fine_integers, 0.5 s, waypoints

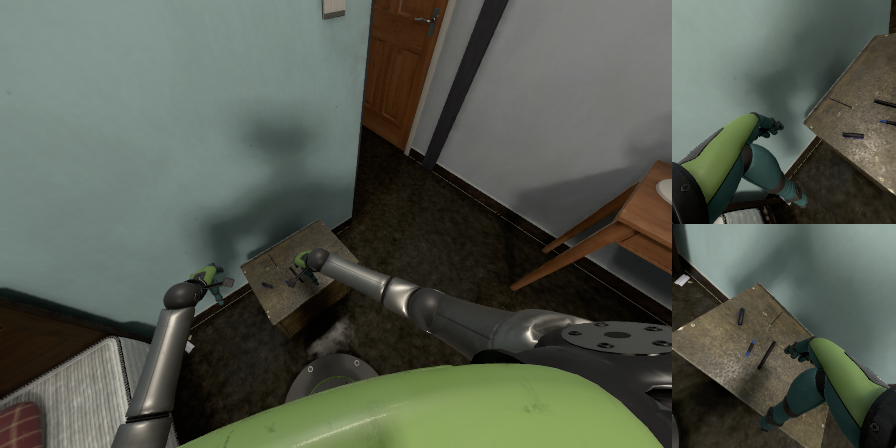R 497 0 123, -11 -7 -99, 86 50 -13, 96, tips 15 -12 123, 21 106 124, 4 106 125, -13 107 122, -28 104 102. L 493 293 202, 0 0 -100, -100 -7 0, 96, tips 15 12 123, 21 -106 124, 4 -106 125, -13 -107 122, -28 -104 102. Camera 120 -19 949, 57 -15 -81, -25 -97 0
49714,31,12344,-15392,-26676,1806,9600,1493,-1203,12306,2111,10564,12424,395,10632,12533,-1255,10668,12163,-2816,10436,10223,49261,29301,20198,-22990,21403,14,9600,1502,1195,12310,2112,-10562,12425,400,-10616,12531,-1257,-10692,12153,-2817,-10434,10224

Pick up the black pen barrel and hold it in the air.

47471,5178,6977,-13275,-27547,2261,9600,1492,-1200,12307,2112,10562,12425,393,10631,12533,-1256,10666,12164,-2816,10434,10224,49270,29314,20183,-22994,21408,0,9600,1502,1194,12310,2112,-10562,12425,400,-10616,12531,-1257,-10692,12153,-2817,-10435,10224
